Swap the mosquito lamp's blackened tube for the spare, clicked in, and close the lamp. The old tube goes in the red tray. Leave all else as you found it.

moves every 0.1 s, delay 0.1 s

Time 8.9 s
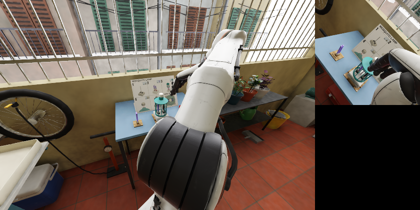C533 R535565376499600500436500577136t521485675i530648677m506649678r482650673l460647646e508532270 E461533

hold
Ri499500500m500498500
Ri497500500m500473498r500485502l500497502
Ri494500500m501437479r501441491l502469509
Ri493500499m502424446r502417458l509424494
Rm503447440r503432425l510415454
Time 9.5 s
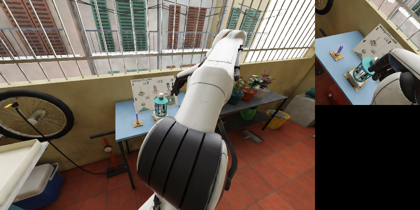C533 R535565376499600500436500577126t521485675i527648677m506615673r482624674l461637651e508532270 E461533

Rm502479458r502470436l506448436
Rm501496485l501487452
Rm500499491r501500492l500501482
Rr501500497l501500497
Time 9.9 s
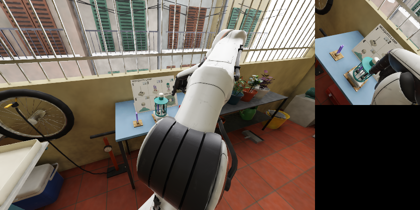C533 R535565376500600500436500577097t521484675i522643678m509562612r485557597l469554593e508532270 E461533

R500498500l501500497
R500494500l501500497e500494500
R500488500m500500499e500487500
R499482500l501501498e500481499
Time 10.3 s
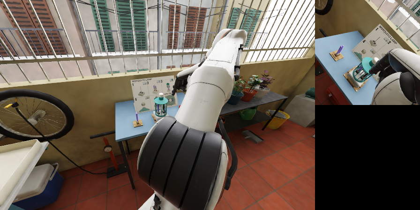C533 R535565376499600500436500577097t521484675i522643678m509562606r486557594l470554587e508532271 E461533

R499477499e500479500
R500473499l500501499e501479501
R500474500e501480501
R500478500e501480501
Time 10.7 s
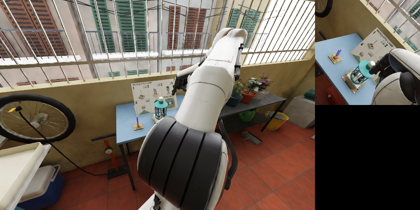C533 R535564376499600500436500577097t521484675i522643678m509562605r486557594l470555585e509532271 E461533

R499482500e500480500
R499481500e500479499
R499479500e500479500
R500478499e500479500
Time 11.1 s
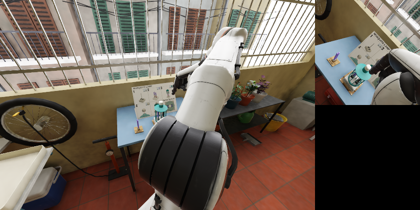C533 R535564376499600500436500577097t521484675i522643678m509562605r486557594l470555585e509532271 E461533

R500479499e500479500
R500479500e500479500
R500480500e500479500
R500479500e500479500
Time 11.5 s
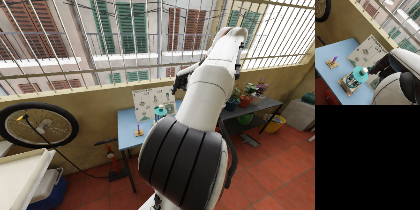C533 R535564376499600500436500577097t521484675i522643678m509562605r486557594l470555585e509532271 E461533

R499478500e500479500
R499478500e500479500
R500480499e500479500
R500482499e499479499
